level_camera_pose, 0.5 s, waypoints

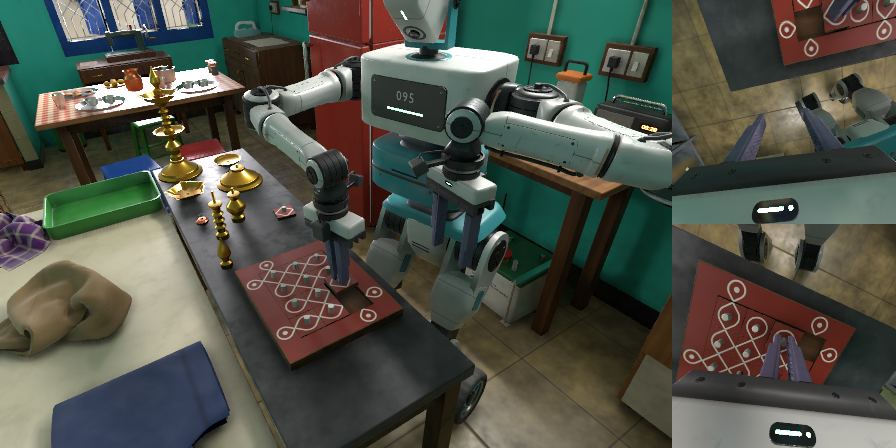R -18 579 685, 5 100 3, 70 -1 -71, 12. L 201 488 642, 0 100 0, -45 0 89, 70. Base. Camera 634, -3 55 84, 100 5 0
R495645421505600503570499429012 L550622410500600500455500589070 B500500500

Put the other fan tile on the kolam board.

R495647421505600503570498429009
